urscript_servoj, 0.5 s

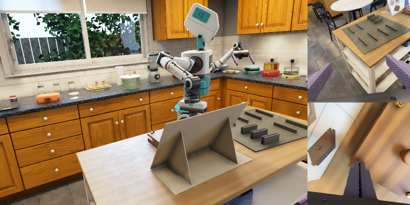R joints 60 119 -86 82 108 -70 -114, 142 -720 75, 0 0 -100, -96 28 0, 2. L joints 20 63 18 109 120 -92 140, 405 280 313, 28 -82 -50, -95 -30 -3, 128. Torso joints 398. Base. Camera 335 -1721 535, -36 89 -28, 93 36 -6
servoj([1.0427, 2.0740, -1.5028, 1.4235, 1.8901, -1.2188, -1.9887]) # right
rq_move(251) # right
servoj([0.3436, 1.0928, 0.3215, 1.9020, 2.1002, -1.6012, 2.4380]) # left
rq_move(0) # left
set_torso([0.398])
set_base([0.000, 0.000, 0.0000])

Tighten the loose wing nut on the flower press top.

servoj([0.9153, 2.0749, -1.4659, 1.4184, 1.9720, -1.1617, -0.8385]) # right
rq_move(255) # right
servoj([0.3447, 1.0933, 0.3207, 1.9023, 2.1005, -1.6008, 2.4389]) # left
set_base([0.000, 0.000, 0.0002])
